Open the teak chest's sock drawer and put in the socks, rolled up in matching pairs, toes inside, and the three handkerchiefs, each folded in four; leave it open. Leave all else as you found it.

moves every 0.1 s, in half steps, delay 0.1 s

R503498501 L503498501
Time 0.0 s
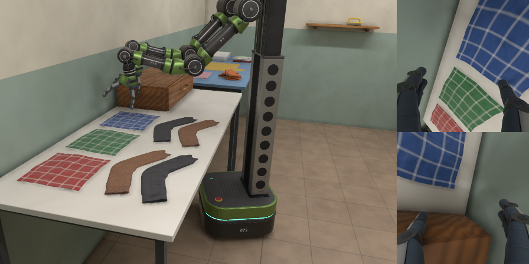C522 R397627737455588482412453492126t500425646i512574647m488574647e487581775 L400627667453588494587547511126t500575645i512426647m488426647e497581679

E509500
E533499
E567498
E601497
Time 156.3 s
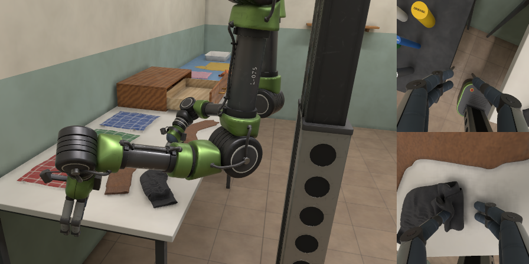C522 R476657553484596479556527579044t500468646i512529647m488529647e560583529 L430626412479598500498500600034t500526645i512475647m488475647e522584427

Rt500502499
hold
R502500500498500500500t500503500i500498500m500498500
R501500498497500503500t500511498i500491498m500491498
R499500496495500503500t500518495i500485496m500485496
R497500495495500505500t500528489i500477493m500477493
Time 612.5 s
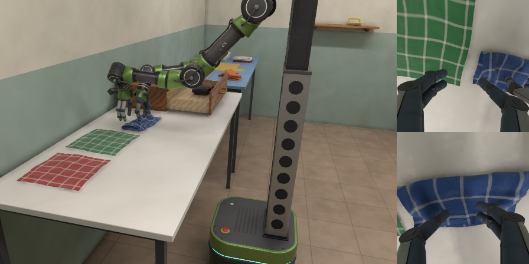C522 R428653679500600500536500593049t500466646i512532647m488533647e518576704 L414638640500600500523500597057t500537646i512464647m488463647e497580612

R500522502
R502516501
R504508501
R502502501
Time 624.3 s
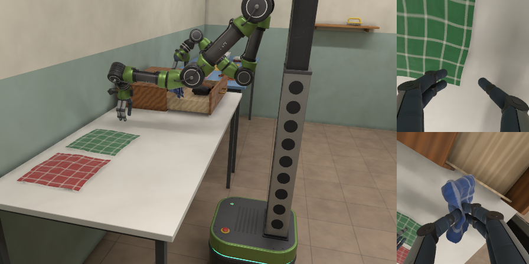C522 R477604719491600497594509534000t500490646i512505647m488506647e568601714 L414638640500600500523500597057t500537646i512464647m488463647e497579612

R521500589499534506500
R516502591500534508500
R512506592500532508500
R507508591500532508500
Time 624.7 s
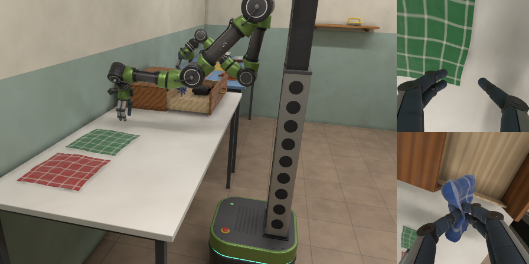C522 R481605734487599498598513515000t500490646i512505647m488506647e572601715 L414638640500600500523500597057t500537646i512464647m488463647e497579612

R505512589502534508500
R500516584502534510500
R493524576502534510500
R488534562500530510500
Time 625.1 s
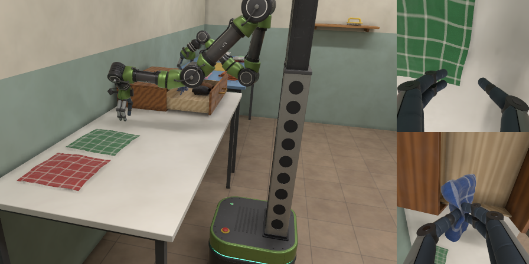C522 R482606749482598501598518496000t500490646i512505647m488506647e574601716 L414638641500600500523500597057t500537646i512464647m488463647e497579612

R485546547502526510500
R483556533502518510500
R484552520504512507500
R489542513501508506500
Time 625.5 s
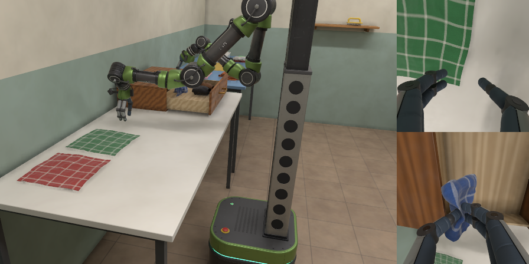C522 R479614758477597504595523481000t500490646i512505647m488506647e576602715 L414638641500600500523500597057t500537646i512464647m488463647e497579612

R493526506501506504500
hold
hold
hold
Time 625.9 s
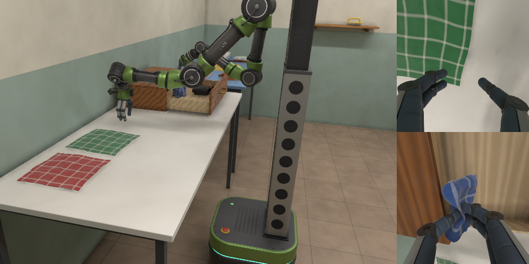C522 R477619760475597506594525477000t500490646i512505647m488506647e578602714 L414638641500600500523500597057t500537646i512464647m488463647e497579612

hold
hold
hold
R500498500
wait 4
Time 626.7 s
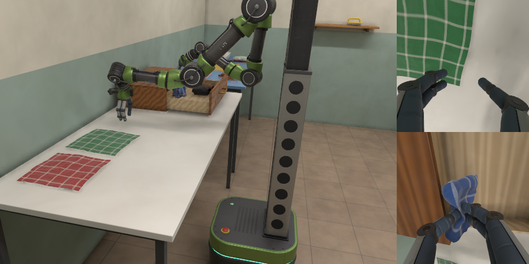C522 R477619760475597506594526477000t500490646i512505647m488506647e578602714 L414638641500600500523500597057t500537646i512464647m488463647e497579612

hold
R501498498500500502500
R501500498501500506500
R504500499502500510500
R506500499503500514500
R504500499504500516500
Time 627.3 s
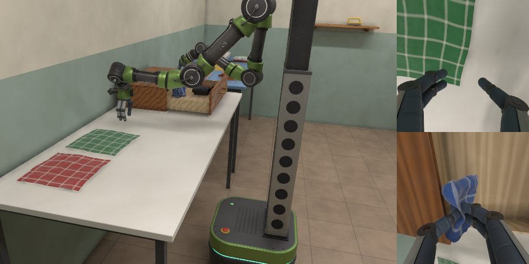C522 R476620760473596507593528477000t500490646i512505647m488506647e579602713 L414638641500600500523500597057t500537646i512464647m488463647e497579612

R506504499504500518500
R504506499504500518500
R506508499505500519500
R506508499505500519500
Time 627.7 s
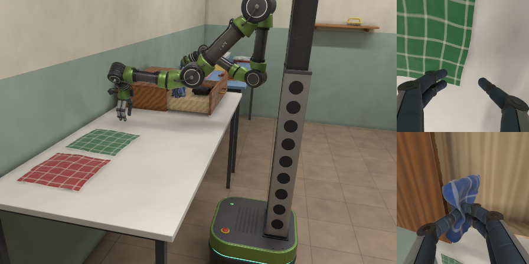C522 R477620760464593509590537478000t500490646i512505647m488506647e584602711 L414638641500600500523500597057t500537646i512464647m488463647e497579612

R508510498505500519500
R508510498505500519500
R508512498505500519500
R512518497504500518500
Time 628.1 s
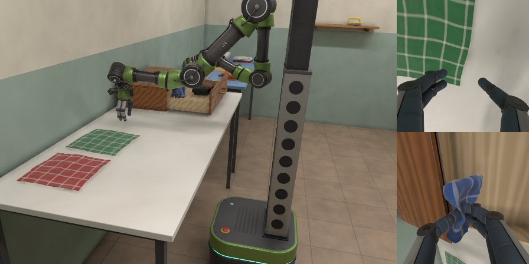C522 R477622760454588511586547479000t500490646i512505647m488506647e590602707 L414638641500600500523500597057t500537646i512464647m488463647e497579612

R514522497504500516500
R519528495503500512500
R519530495
R519528495501500504500
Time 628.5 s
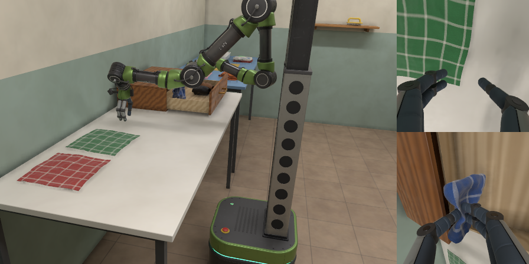C522 R479625759446583513581555480000t500490646i512505647m488506647e596601703 L414638641500600500523500597057t500537646i512464647m488463647e497579612

R514520497503500503500
R510512498
hold
R504500501500500500500
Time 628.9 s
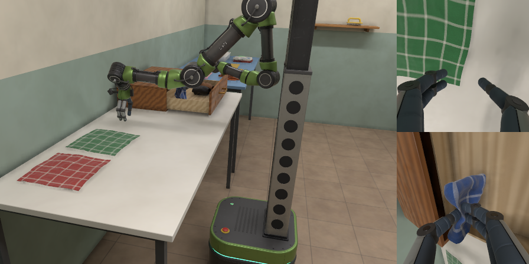C522 R481629759444582514580557481000t500491646i512505647m488506647e599600701 L414638641500600500523500597057t500537646i512464647m488463647e496579612

hold
R502498500
hold
hold
hold
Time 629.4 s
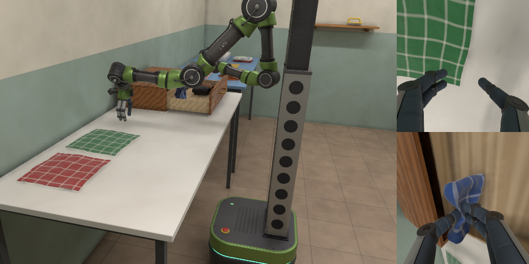C522 R481629759444582514580557481000t500491646i512505647m488506647e599600701 L414638641500600500523500597057t500537646i512464647m488463647e496579612

R506500499
R510502498
R518504496
R523506494
R529510493
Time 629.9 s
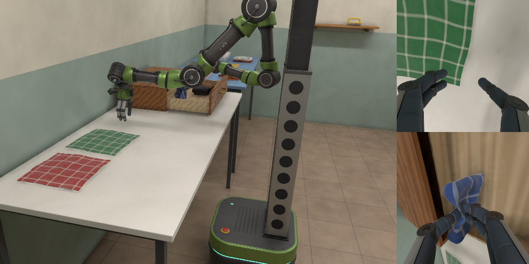C522 R482630758444582514580557481000t500491646i512505647m488506647e600600700 L414638641500600500523500597057t500537646i512464647m488463647e496579612

R531514493
R529516493499500496500
R527518493498500492500
R524520496497500488500
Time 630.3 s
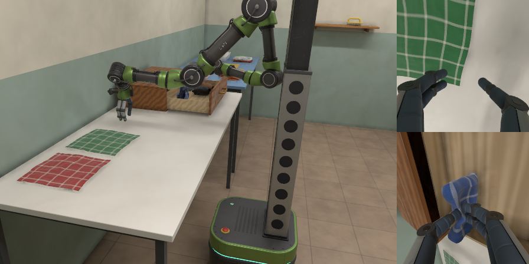C522 R487632757445582514580557481000t500491646i512505647m488506647e603599697 L414638640500600500523500597057t500537646i512464647m488463647e496579612

R524522496497500486500
R521522495496500484500
R521522495496500484500
R519520495497500486500
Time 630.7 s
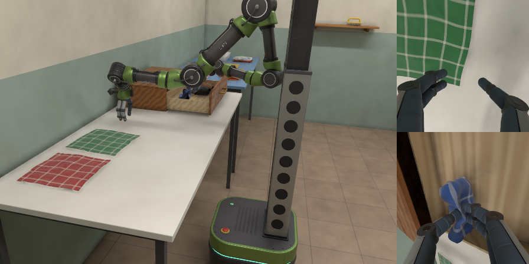C522 R491636757451586512584550480000t500491646i512505647m488506647e604599697 L414638641500600500523500597057t500537646i512464647m488463647e496579612

R518518496497500486500
R516518496497500486500
R514516497497500486500
R514514497497500486500
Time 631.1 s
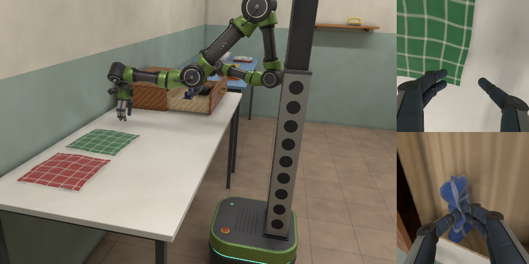C522 R494639756458590510588543479000t500491646i512505647m488506647e604599697 L414638640500600500523500597057t500537646i512464647m488463647e496579612

R514514497497500486500
R512512497497500486500
R510510498497500488500
R508508498498500490500
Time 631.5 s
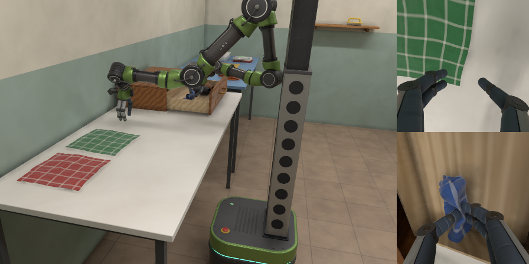C522 R496642755465593509591536478000t500491646i512505647m488506647e603599698 L414638641500600500523500597057t500537646i512464647m488463647e496579612

R506506499
R504504499499500496500
hold
hold
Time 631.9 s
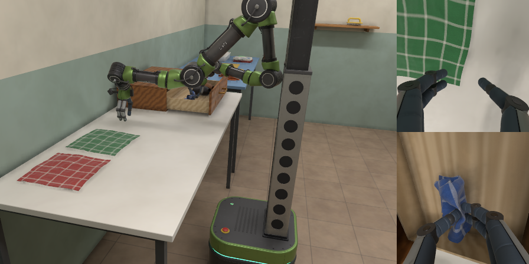C522 R497643755470595508592531478000t500491646i512505647m488506647e602599699 L414638641500600500523500597057t500537646i512464647m488463647e496579612

hold
R504500499500500498500
hold
R506502499499500494500
R508502498498500492500
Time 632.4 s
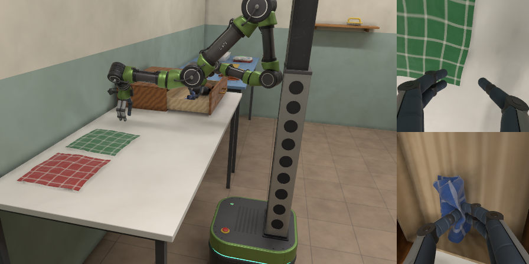C522 R497643755471595507593530478000t500491646i512505647m488506647e601599699 L414638640500600500523500597057t500537646i512464647m488463647e496579612

R512504497498500490500
R512506497498500490500
R514506497498500490500
R514508497498500490500
